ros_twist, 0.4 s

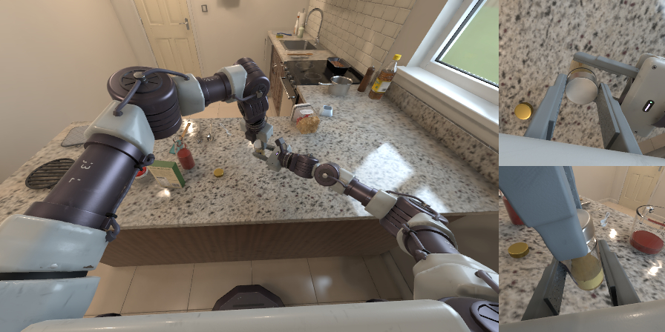R 665 -59 106, 66 71 -23, 74 -59 32, 40. L 645 -65 148, 30 -14 -94, -62 -78 -7, 40. Camera 136 -6 598, 66 -3 -75, -4 -100 0

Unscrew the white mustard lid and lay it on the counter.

right_twist: {linear: {x: 0.003, y: -0.002, z: 0.001}, angular: {x: 0.09, y: -0.04, z: -0.27}}
right_gripper: {position: 0.032}
left_twist: {linear: {x: 0.000, y: -0.001, z: 0.001}, angular: {x: -0.58, y: 0.30, z: 1.85}}
left_gripper: {position: 0.001}
